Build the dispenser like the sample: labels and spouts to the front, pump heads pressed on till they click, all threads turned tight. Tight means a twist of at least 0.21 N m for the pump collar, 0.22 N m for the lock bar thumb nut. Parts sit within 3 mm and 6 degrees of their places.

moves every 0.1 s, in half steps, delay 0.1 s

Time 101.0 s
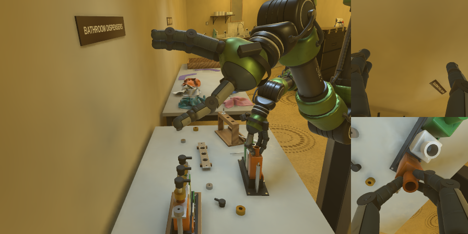C522 R568620457503600503583496556012t500484645i512514646m488513646e636561531 L495518342402508481519573434126t500575645i512426647m488426647e597564394

R502512500
R502514502
R502514502
R502512502
R502512500
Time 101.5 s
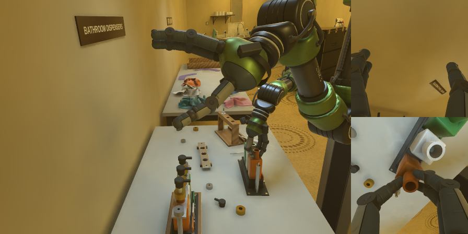C522 R568623457503600503583496556012t500484645i512514646m488513646e636561531 L495518342402508481519573434126t500575645i512426647m488426647e597564394

R502510500
hold
R502498502
hold
hold
Ri500477487m500480491
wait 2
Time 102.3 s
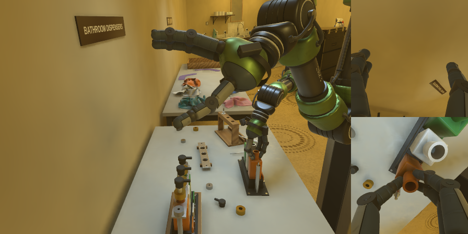C522 R568624457503600503583496556012t500484645i512513646m488512646e636561531 L495518342402508481519573434126t500575645i512426647m488426647e597564394

Rt500522490i500478489m500481492
Rt500511496i500489496m500491497
Rt500499500i500500501m500501500
Rt500498500i500501500m500501500
R502500500t500498500i500502500m500502500
Rt500497500i500503499m500503500
Rt500492500i500509499m500511499
Rt500493500i500510499m500512499
Rt500496500i500508500m500508500
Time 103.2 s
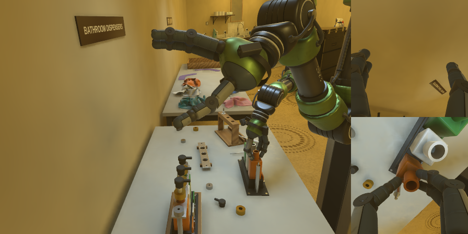C522 R568624457503600503583496556027t500476645i512521646m488521646e636561531 L495518342402508481519573434126t500575645i512426647m488426647e597564394

Ri500503500m500502500
Ri500500501
R502490502m500499500
R502474502t500498500i500501500m500501500
R502456502t500491500i500508500m500509500
R502442502
